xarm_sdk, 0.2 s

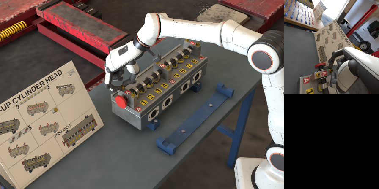R 632 -277 188, 0 0 -100, 98 20 0, 0, tips 14 51 154, 36 75 157, 9 63 99, -14 59 88, -31 58 79. Base. Camera 478 805 1178, 5 -73 -68, -100 -7 0
arm.set_servo_cartesian([632.1, -277.4, 187.6, -180.0, 0.0, 101.4])
arm.set_gripper_position(0)
arm.move_thumb(13.5, 51.3, 154.3)
arm.move_index(35.9, 75.5, 156.6)
arm.move_middle(9.5, 63.2, 98.6)
arm.move_ring(-13.8, 59.4, 88.3)
arm.move_little(-30.8, 58.0, 79.3)
base.move(0.0, 0.0, 0.0)

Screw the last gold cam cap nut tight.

arm.set_servo_cartesian([632.2, -277.4, 187.2, -180.0, 0.0, 101.4])
arm.set_gripper_position(1)
arm.move_thumb(19.2, 57.1, 152.9)
arm.move_index(32.7, 68.7, 153.5)
arm.move_middle(9.4, 63.1, 98.6)
arm.move_ring(-13.8, 59.4, 88.5)
arm.move_little(-30.5, 58.0, 79.3)
base.move(0.1, -0.1, 0.0)
